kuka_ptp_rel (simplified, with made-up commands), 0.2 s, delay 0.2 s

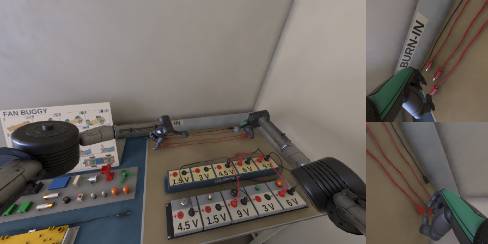R joints 62 21 -31 36 22 -52 -16, 705 -381 24, -2 -42 -91, 97 20 -11, 12, tips 18 28 107, 18 66 108, 6 43 75, -10 40 66, -21 39 59. L joints 86 17 -106 63 51 -72 57, 621 144 23, -16 40 -90, -99 -10 13, 12, tips 18 -28 107, 17 -66 107, 6 -44 74, -10 -40 66, -22 -39 59. Torso joints 272. Base. Head 0 31. Camera 133 0 541, 80 0 -59, 0 -100 0

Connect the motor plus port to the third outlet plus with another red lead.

R: PTP_REL {A1 -4.07, A2 2.25, A3 0.68, A4 5.99, A5 -0.50, A6 0.31, A7 2.37}
L: PTP_REL {A1 -0.71, A2 -0.62, A3 -0.04, A4 -1.02, A5 -0.37, A6 0.50, A7 0.12}
L: GRIP(12.1)
